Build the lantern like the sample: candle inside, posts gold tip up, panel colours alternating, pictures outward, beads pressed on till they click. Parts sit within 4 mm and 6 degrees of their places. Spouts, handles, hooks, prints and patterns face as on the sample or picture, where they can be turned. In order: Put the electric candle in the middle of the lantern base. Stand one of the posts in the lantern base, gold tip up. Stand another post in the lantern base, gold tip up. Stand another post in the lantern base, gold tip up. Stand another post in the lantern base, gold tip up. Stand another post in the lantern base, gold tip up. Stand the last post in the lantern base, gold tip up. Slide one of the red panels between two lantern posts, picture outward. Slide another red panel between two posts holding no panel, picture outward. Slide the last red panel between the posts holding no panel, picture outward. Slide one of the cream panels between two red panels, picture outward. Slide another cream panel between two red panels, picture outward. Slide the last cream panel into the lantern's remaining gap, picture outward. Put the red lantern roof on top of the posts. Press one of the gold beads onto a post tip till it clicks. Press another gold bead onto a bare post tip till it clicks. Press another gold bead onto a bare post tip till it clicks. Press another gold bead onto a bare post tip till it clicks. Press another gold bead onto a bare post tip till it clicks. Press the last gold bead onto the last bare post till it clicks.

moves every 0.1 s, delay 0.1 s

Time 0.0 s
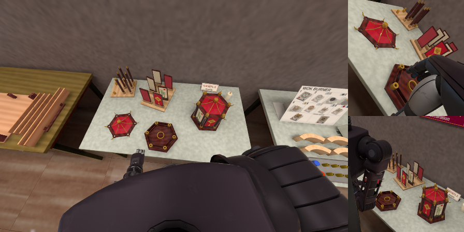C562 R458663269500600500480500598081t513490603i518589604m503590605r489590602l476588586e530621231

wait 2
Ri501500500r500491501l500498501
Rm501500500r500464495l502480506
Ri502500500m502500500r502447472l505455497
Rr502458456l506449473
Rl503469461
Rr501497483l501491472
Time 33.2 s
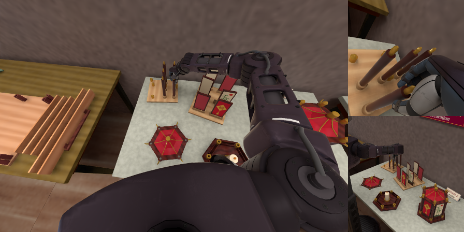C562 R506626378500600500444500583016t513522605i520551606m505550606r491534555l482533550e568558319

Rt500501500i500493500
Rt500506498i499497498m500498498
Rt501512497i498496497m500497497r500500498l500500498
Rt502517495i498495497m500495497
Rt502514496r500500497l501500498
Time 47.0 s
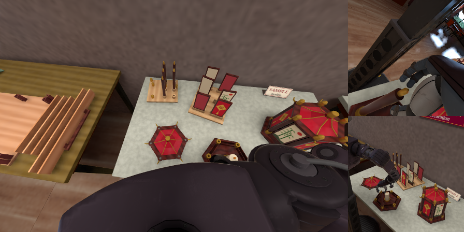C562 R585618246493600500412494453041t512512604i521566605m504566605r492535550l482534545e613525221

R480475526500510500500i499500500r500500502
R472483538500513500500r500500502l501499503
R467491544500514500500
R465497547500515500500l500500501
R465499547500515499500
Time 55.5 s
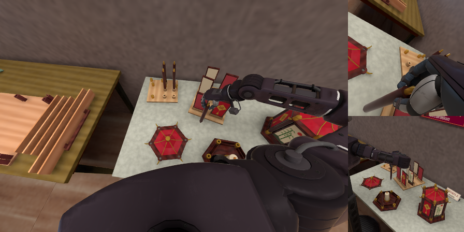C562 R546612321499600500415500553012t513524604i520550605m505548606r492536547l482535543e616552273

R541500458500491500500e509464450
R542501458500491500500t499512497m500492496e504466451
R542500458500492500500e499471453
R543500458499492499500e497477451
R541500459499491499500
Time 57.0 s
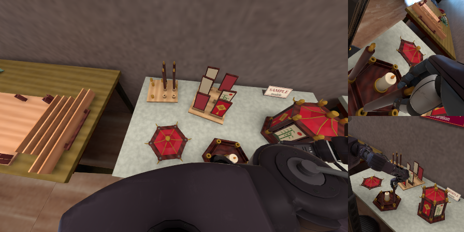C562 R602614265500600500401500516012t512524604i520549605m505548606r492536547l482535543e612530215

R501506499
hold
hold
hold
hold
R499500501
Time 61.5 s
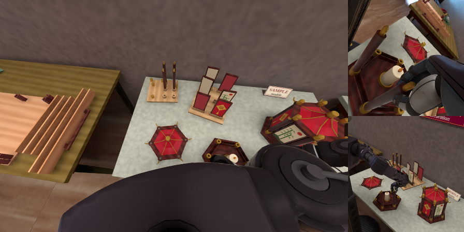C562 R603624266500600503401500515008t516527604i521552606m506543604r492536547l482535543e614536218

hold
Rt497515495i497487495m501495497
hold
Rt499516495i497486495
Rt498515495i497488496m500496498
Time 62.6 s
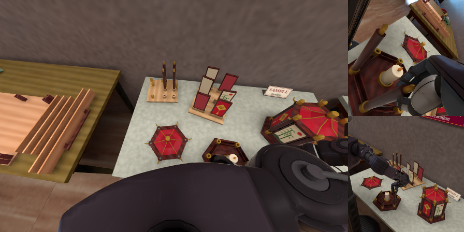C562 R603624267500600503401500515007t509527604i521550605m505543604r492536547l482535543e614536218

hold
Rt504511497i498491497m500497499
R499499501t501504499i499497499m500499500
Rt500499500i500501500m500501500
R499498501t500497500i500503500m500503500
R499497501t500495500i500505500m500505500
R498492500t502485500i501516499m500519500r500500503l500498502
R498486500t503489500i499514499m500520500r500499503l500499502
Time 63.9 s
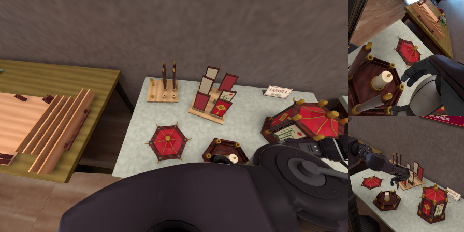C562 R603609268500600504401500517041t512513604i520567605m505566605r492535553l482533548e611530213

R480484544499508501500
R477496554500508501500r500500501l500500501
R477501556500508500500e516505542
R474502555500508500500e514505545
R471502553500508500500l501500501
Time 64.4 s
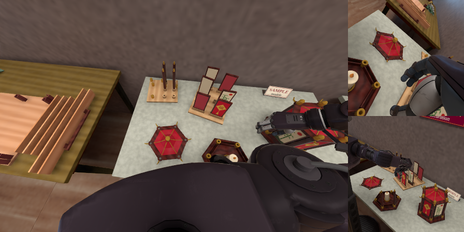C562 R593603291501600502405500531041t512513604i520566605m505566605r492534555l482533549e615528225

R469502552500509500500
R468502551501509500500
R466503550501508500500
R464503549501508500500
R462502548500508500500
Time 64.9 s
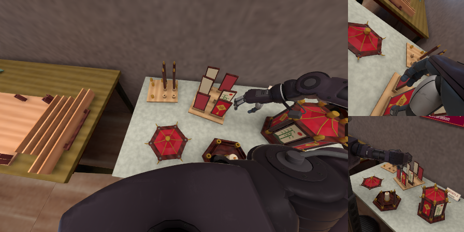C562 R578604316501600501410500544041t512513604i520566605m505566605r492534555l482533550e619533248

R461502547500509500500
R460502545500509500500
R460502544501508500500
R459502544501508500500
R458502543501508500500
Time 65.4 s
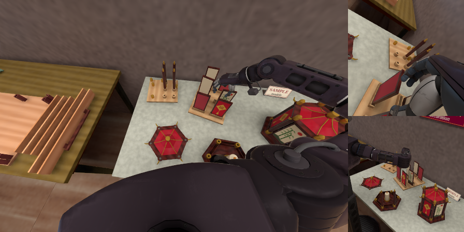C562 R559605339500600500417500556041t512513604i520566605m505566605r492534555l482533550e616549272

R457503543500509500500e472525546
R457502543501509500500e467522545
R458502543501508499500e463520543
R458502542501508499500e460516541
R459502542500508499500
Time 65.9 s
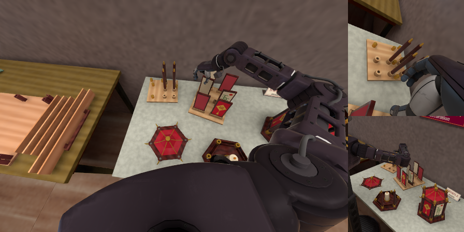C562 R538606361500600500427500568041t512513604i520566605m505566605r492534555l482533550e601563295

R459502542500508500500
R459502542501508500500
R459502541501508499500
R461502539501508499500
R465502535501507500500
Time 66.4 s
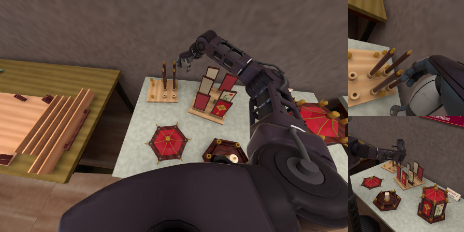C562 R518607383500600499437501577041t512513604i520566605m505566605r492534555l482533550e577567313

R473504528501506500500
R481507520501504499500
R488509512502503499500
R493509506
R497507502501501500500
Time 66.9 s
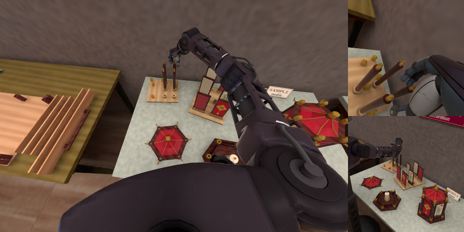C562 R507611394500600500443500582041t512513604i520566605m505566605r492534555l482533550e558567320

R499504500500501500500
hold
hold
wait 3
R500499497
hold
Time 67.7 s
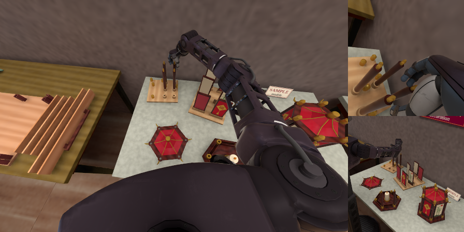C562 R507612395500600500444500583041t512513604i520566605m505566605r492534555l482533550e556568320

hold
hold
R499507499t500505500i500495500m500495500
R499514499
R499522498i500495500m500495500
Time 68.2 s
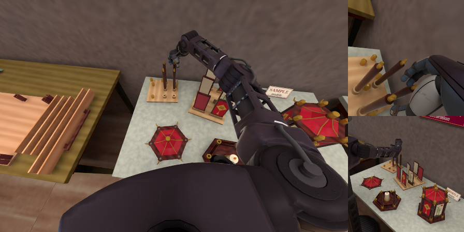C562 R507613395500600500444500583039t512514604i520565605m505565605r492534555l482533550e556568320

R499524498t500504500i500495500m500495500
R499522498i500495500m500495500
R499516499t500503500i500495500m500494500
R499509499t500503500i500495500m500494500
R499504499t500504500i500495500m500494500
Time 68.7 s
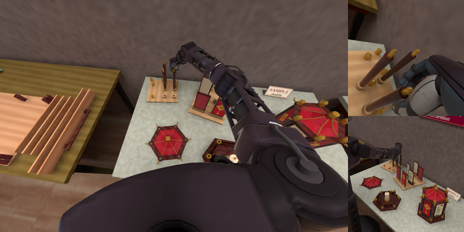C562 R507624394500600499444500583024t512520604i520557605m505556606r492534555l482533550e554573318

Ri500494500m500494500
R499500499t500504500i500494500m500494500
Rt500502501i500494500m500496500
Rt500499500i500494500m500500499
R500500499t501505499i499498499m500497498
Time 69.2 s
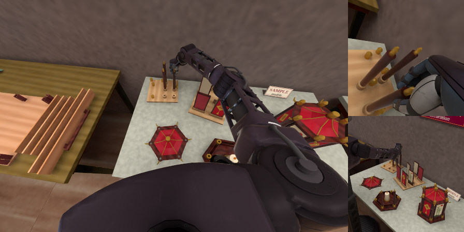C562 R507625395500600500444500583014t512522605i520549606m505549606r492534555l482533550e553574318

Rt501511497i499497498m500495498r500500499l500500498
Rt501512497m500495498r500500497
Rl500500498
Rr500500498l500500498
Rm499495498r500500498
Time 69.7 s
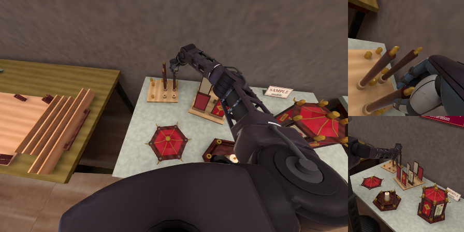C562 R507625395500600500444500583013t513523604i520549605m506549605r492534552l482533548e553574318

Ri499496499r500500498l501500498
hold
Ri499495498r500500498l500500498
R499496498t501510497m500494497r500500498
R499490498t501511497r500500498l500500498
R499482499l500501498
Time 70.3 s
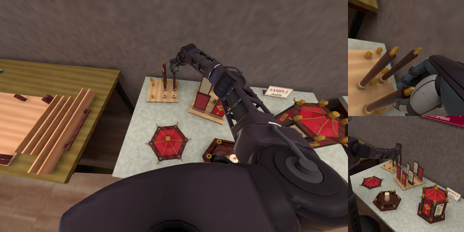C562 R507625394500600500444500583012t513523604i520548605m505548605r492534549l482533545e553574318

R499477499
R499477499m500494498r499501499e506487503
R500481499l500501499
R500486499
R499491498t500512497r500501499
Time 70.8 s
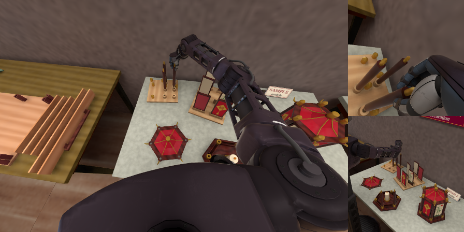C562 R507615395500600500444500583012t513524604i520548605m505548606r491535548l482535543e556569319

hold
R499497499i498495498m500493497
Rr500501500
Rt501513496i499494498
hold
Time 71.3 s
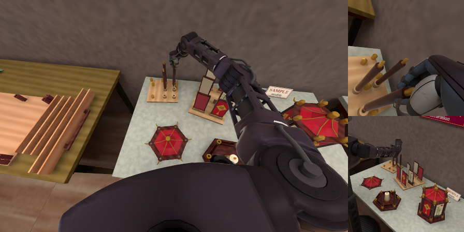C562 R507614394500600500444500583012t512523604i520548605m506549606r492536547l482535542e557568320

B499501500
B493505500
B482514500
B470523500
B461530499
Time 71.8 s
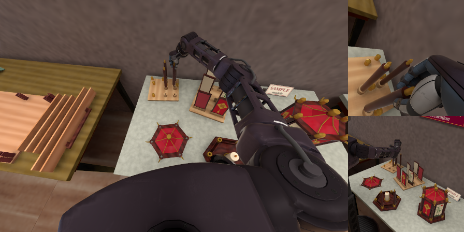C563 R506614393499600499444500583012t512524604i521548605m506549606r492536547l482535542e557568319

B457533499
B457534500
B461531500
B469524500
Rt502513497i498495498m499492496 B480515500
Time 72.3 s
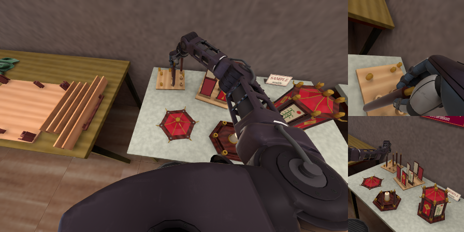C562 R507613395500600500444500583012t512524604i521548605m506549606r492536547l482535542e558568323

hold
hold
hold
hold
hold
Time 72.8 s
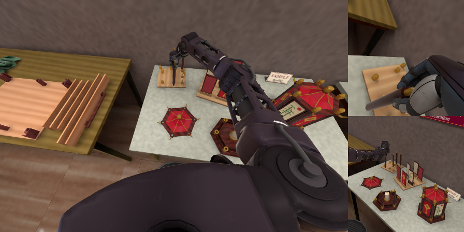C562 R507614394500600499444500583012t513524605i520549605m506548605r492536547l482535542e556568319

hold
hold
hold
Rt500513496
hold
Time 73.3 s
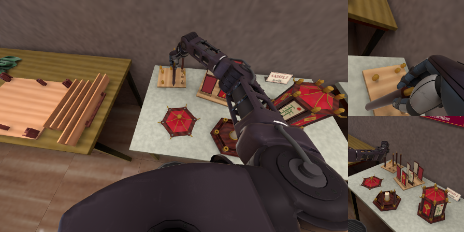C562 R507614394500600500444500583012t513524605i520549605m506548605r492536547l482535542e557568320

hold
R503499493500498500500
R508499487500495500500
R514499477500492500500
R519499469500489500500
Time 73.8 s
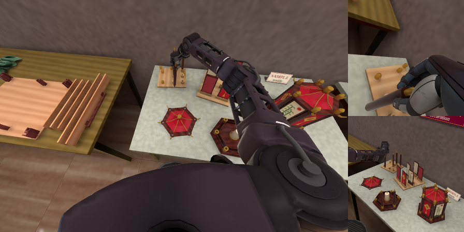C562 R509613391500600500440500580012t513524604i520549605m506548605r492536547l482535542e560569319

R525499460500485500500
R528499454500483500500
R530498452499482500500
R530498451499482500500
R530499452499482500500t499513496
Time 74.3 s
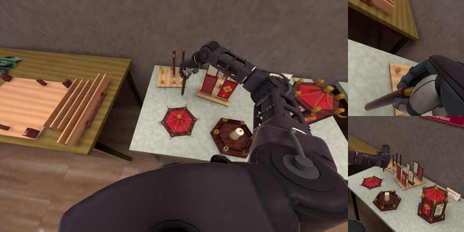C562 R522613370500600500421500562012t513524604i520549605m506548605r492536547l482535542e583571309

R530499451499481500500e540489470
R531499451499481500500i500495499
R530499452499482500500
R530499452499482500500
R530499452499481500500
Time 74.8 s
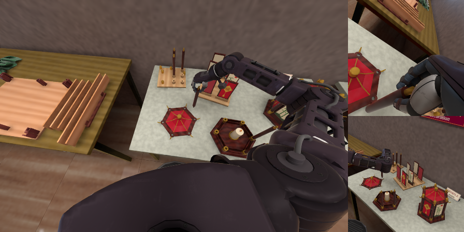C562 R538613346500600500406500534012t512524604i521548606m506548605r492536547l482535542e602566293

R530499452500481500500
R530499452500482500500
R531499452499482500500
R530499453499482500500
R530499453499482500500
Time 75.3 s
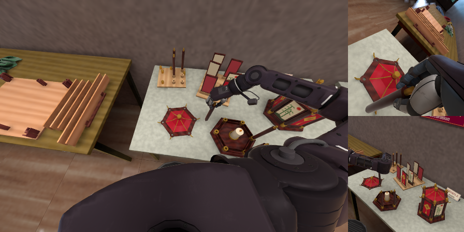C562 R553612322500600500400500502012t512524604i521548606m506548605r492536547l482535542e615554275

R530499453499481500500
R530500453499481500500
R530500453499482500500
R528502456499484500500e502475474
R524503462500485500500t502513496
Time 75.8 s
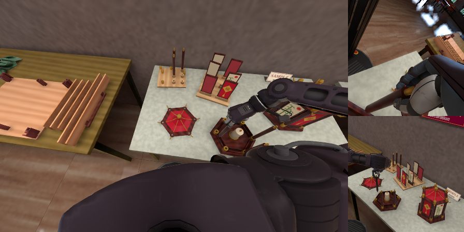C562 R569612298500600500404500471012t512524604i521548606m506548605r492536547l482535542e619537260

R519504471500488500500
R514505478499491500500
R509507486499494499500
R505507491500495499500
R502505496
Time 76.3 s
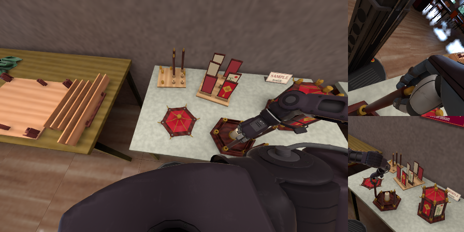C562 R577616286500600500411500455012t513524604i521548606m506548605r492536547l482535542e619531253

R501504498
R500502500499499500500
hold
hold
hold
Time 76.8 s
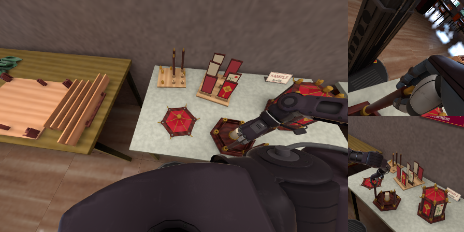C562 R578617285500600499412500453012t513524604i521548606m506548605r492536547l482535542e619532253

hold
R498500501
hold
R498500501
hold
hold
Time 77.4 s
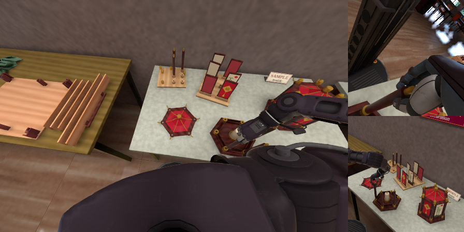C562 R577617285500600499412500453012t513524604i521548606m506548605r492536547l482535542e619532254

hold
R498500500
R497502501500500501500
R496504501
R498505500
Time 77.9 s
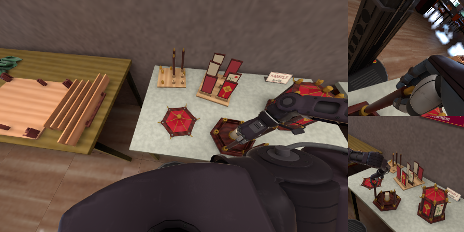C562 R577618285499600499412499453012t513524604i521548606m506548605r492536547l482535542e619532254

R499505500
R499505500
R498505500
R499504500
R499502500
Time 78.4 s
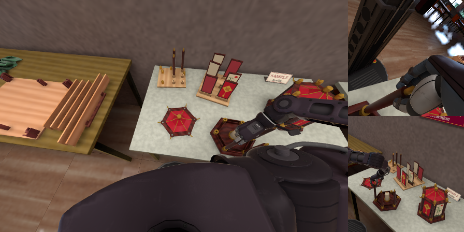C562 R576620285499600499412499453012t513524604i521548606m506548605r492536547l482535542e619534255

hold
hold
R499500501
hold
hold
R499500500
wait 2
R499501500t502519494i498492496m499489494l500500501
R499504500t502523492i497490496m499487493
R499506500
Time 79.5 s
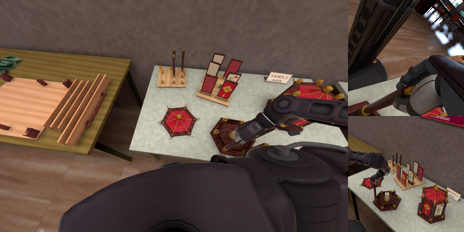C562 R576621285499600500412499453011t513524604i521548605m506548605r492536547l482535543e619534255

R500507500
R500508500
R499510500499500500500
R499510500
R499510500
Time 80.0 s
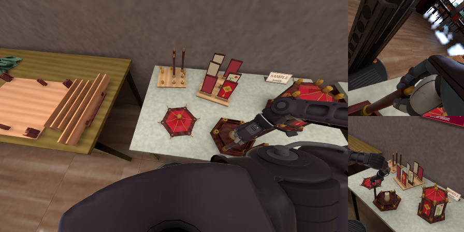C562 R577623285499600499412499453012t513523604i520547605m507548605r492536547l481535543e619535257

R500509500
hold
R499503500
R499502501
hold
Rt503524491i498492497
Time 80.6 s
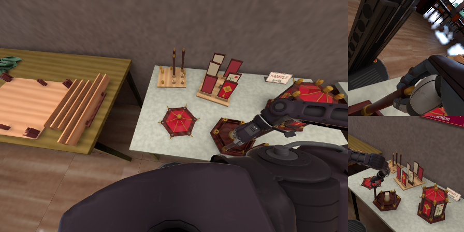C562 R577624285499600499412499453012t513524604i520547605m507548605r492536547l481535543e619536257

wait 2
R499501500t502517495i499494498m497490495
R499500500t501505499i500498499m499497499
R499499500t500498500i500501500m501501500
R499498500t500496500i500503500m501503500
R499494500t500495500i500506500m501506500
R499488500t500486500i499518499m501519499r500500503l500500501
R499482500t500491500i499515500m499516500r500498505l501498503
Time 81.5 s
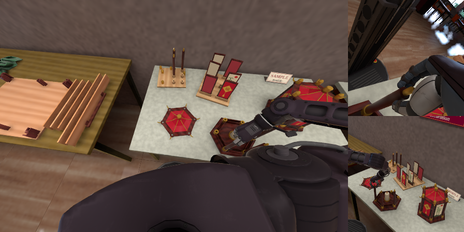C562 R577623285499600499412499453022t512519604i520553605m507554605r492536547l481535543e619536257

R499479500t500496500m498509500r500497504l501498505
R499479500r500499504
R499480500r500500504
R498484500l500500501
R499488501l500500501
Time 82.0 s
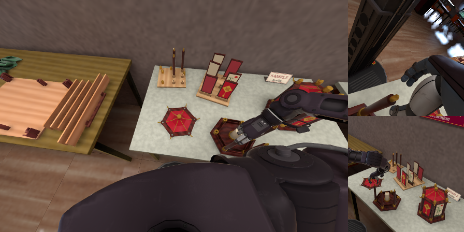C562 R577613285499600499412499453041t513512604i519566605m506567605r492534554l482533548e619530252

R499493501l500500501
R499496500l500500501
R499498500
hold
hold
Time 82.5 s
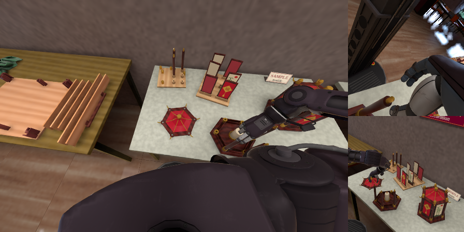C562 R577610285499600499412499453041t513512604i519566605m506567605r492534555l482533550e618529251

hold
B501499503
B504494513
B508488528
B512482543
B516477554
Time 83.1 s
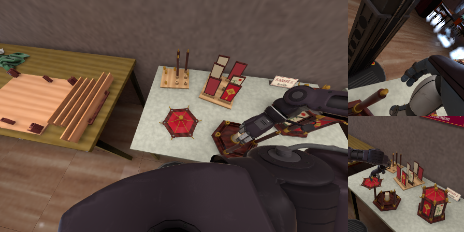C562 R577610286499600499412499453041t513512604i519566605m506567605r492534555l482533550e619529249

B520474563
B522471570
B522470572
B522471571
B521473568
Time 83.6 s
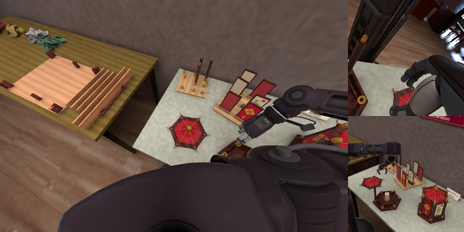C562 R577610285499600499412498453041t513512604i519566605m506567605r492534555l482533550e617529246

R497499500500500500500 B519475562
B516478553
B512483541
B507489528
B503495513
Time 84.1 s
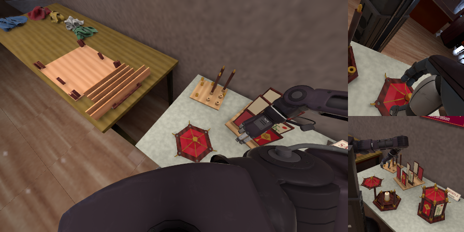C562 R576610285499600498412498453041t513512604i519566605m506567605r492534555l482533550e618529248

hold
hold
hold
hold
hold
